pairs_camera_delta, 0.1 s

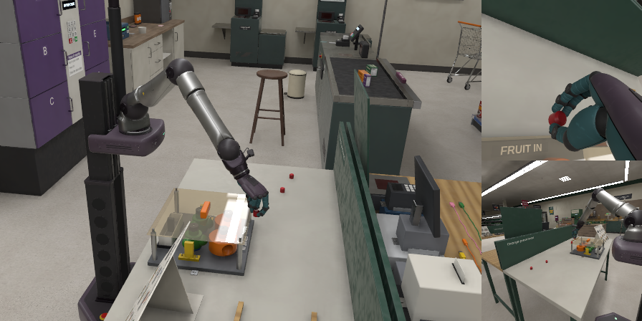R 55 176 1598, -4 91 41, 83 25 -49, 14, tips 15 32 124, 24 61 125, 6 62 125, -10 42 56, -22 42 51. Base. Camera 964, 4 -91 -40

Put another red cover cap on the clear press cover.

position x=-25 y=+14 z=-65 rotation rx=-0.9 ry=+7.6 rz=+3.7 grip=-14 thumb thumb_x=+1 thumb_y=+11 thumb_z=-3 index index_x=-1 index_y=-6 index_z=-2 middle middle_x=-1 middle_y=-6 middle_z=-3 ring ring_x=+0 ring_y=+0 ring_z=+1 little little_x=+0 little_y=+0 little_z=+0 | base forward=+0 left=+0 turn_left=+0.0
